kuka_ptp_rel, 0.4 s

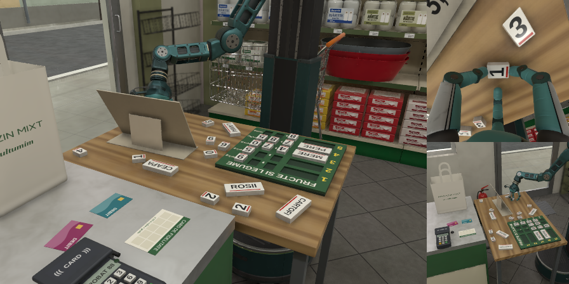R joints 32 24 63 38 -72 107, 505 -192 20, 0 0 -100, -84 -55 0, 45, tips 0 -29 152, 27 16 153, -28 16 153. Torso joints 811. Base. Camera 1302 751 500, -69 -59 -42, -65 76 0

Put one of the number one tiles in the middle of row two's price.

PTP_REL {A1 -2.23, A2 -3.84, A3 11.66, A4 -2.65, A5 -6.04, A6 -4.72}
GRIP(30.8)
